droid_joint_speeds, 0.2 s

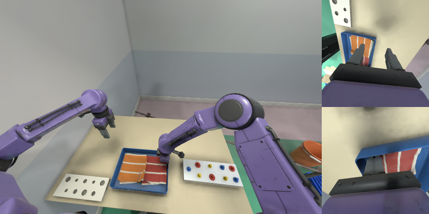R joints 114 -7 35 103 -57 -34 5, 386 -2 836, 0 4 -100, -100 4 0, 4. L joints 81 69 103 113 -45 -123 -4, 443 297 1042, -9 0 -100, 100 -3 -9, 61. Torso joints 815. Base. Head 3 44. Camera 132 5 1535, 72 4 -70, 5 -100 0

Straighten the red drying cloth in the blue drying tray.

[-0.06, -0.03, -0.03, -0.06, -0.02, 0.03, -0.01, 0.93, 0.00, 0.00, 0.00, 0.00, 0.00, 0.00, 0.00, 0.35, 0.000, 0.000, 0.000, 0.00, 0.00, 0.00]
